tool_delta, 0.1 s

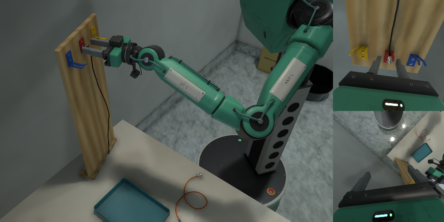R -85 439 1119, 0 100 0, 29 0 -96, 110. L -235 561 873, -95 1 30, -30 -1 -95, 44. Camera 1163, 1 70 72, 100 -2 0

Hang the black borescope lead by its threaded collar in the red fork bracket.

R500500500500500500500 L497501471
